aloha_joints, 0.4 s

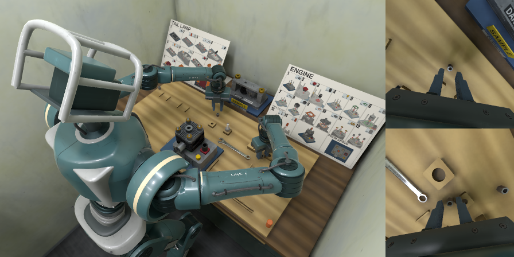R joints 88 46 -110 83 -89 69 -24, 513 -284 40, 0 1 -100, 88 -47 0, 29. L joints 83 -2 -97 39 -89 80 71, 593 21 71, 0 0 -100, 51 -86 0, 26. Torso joints 355. Base. Camera -92 -494 947, 45 46 -77, 66 -75 -7
[1.445, -0.029, -1.685, 0.676, -1.558, 1.404, 1.243, 0.24, 1.534, 0.805, -1.911, 1.457, -1.549, 1.200, -0.426, 0.26, 0.355, 0.000, 0.000, 0.000]

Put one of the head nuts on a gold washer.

[1.445, -0.029, -1.686, 0.679, -1.560, 1.401, 1.244, 0.24, 1.536, 0.801, -1.914, 1.459, -1.556, 1.203, -0.419, 0.00, 0.355, 0.000, 0.000, 0.000]
